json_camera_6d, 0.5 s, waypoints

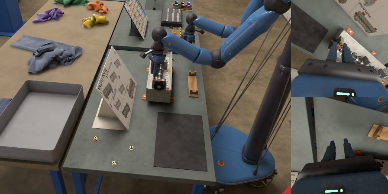R 291 -332 1938, -3 78 63, 29 61 -74, 28. L 49 -130 1487, -8 77 63, -40 -60 69, 19. Base. Camera 1057, 4 -78 -63
{"right": {"position": [0.291, -0.332, 1.938], "rotation": [0.957, -0.156, 0.243, 0.287, 0.607, -0.741], "gripper": 0.028}, "left": {"position": [0.049, -0.130, 1.487], "rotation": [-0.915, 0.195, -0.353, -0.395, -0.605, 0.691], "gripper": 0.019}, "base": [0.000, 0.000, 0.000]}

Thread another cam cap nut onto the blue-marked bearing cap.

{"right": {"position": [0.228, -0.313, 1.979], "rotation": [0.912, 0.278, -0.301, -0.409, 0.562, -0.719], "gripper": 0.028}, "left": {"position": [0.044, -0.128, 1.455], "rotation": [-0.328, 0.554, -0.765, -0.928, -0.342, 0.150], "gripper": 0.019}, "base": [0.000, 0.000, 0.000]}
